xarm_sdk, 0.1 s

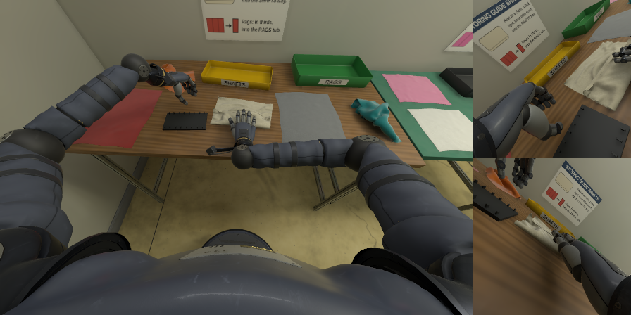R 548 11 832, 46 0 -89, 89 0 46, 30, tips 56 104 74, 26 143 97, 5 154 102, -18 145 97, -39 119 90. L 669 229 925, 10 -14 -98, -87 46 -15, 40, tips 15 -20 124, 21 -74 125, 4 -74 125, -13 -75 122, -28 -77 109. Base. Head 3 58. Camera 119 4 1352, 53 3 -85, 5 -100 0
right.set_servo_cartesian([547.8, 11.3, 832.3, 152.9, 0.1, 89.9])
right.set_gripper_position(261)
right.move_thumb(55.7, 103.9, 74.1)
right.move_index(26.5, 143.4, 96.8)
right.move_middle(4.5, 153.6, 101.9)
right.move_ring(-17.7, 144.6, 97.2)
right.move_little(-38.9, 119.2, 89.8)
left.set_servo_cartesian([668.8, 228.8, 925.3, -171.2, -4.7, -118.7])
left.set_gripper_position(354)
left.move_thumb(15.0, -19.5, 124.4)
left.move_index(21.1, -74.5, 125.3)
left.move_middle(3.8, -74.5, 125.4)
left.move_ring(-12.6, -74.5, 121.8)
left.move_little(-27.9, -76.9, 109.3)
base.move(0.0, 0.0, 0.0)
head.move(3.0, 58.1)

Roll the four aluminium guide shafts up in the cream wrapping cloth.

right.set_servo_cartesian([541.8, 17.1, 820.3, 152.3, 0.0, 89.8])
right.set_gripper_position(264)
right.move_thumb(55.8, 104.0, 74.1)
right.move_index(27.0, 143.4, 97.4)
right.move_middle(4.3, 153.5, 102.3)
right.move_ring(-17.2, 144.6, 98.0)
right.move_little(-39.4, 121.7, 86.7)
left.set_servo_cartesian([668.8, 229.0, 925.2, -171.1, -4.7, -118.7])
left.move_thumb(15.1, -19.3, 124.4)
left.move_index(21.1, -74.6, 125.2)
left.move_middle(3.9, -74.7, 125.3)
left.move_ring(-12.5, -74.3, 121.8)
left.move_little(-27.8, -76.4, 109.3)
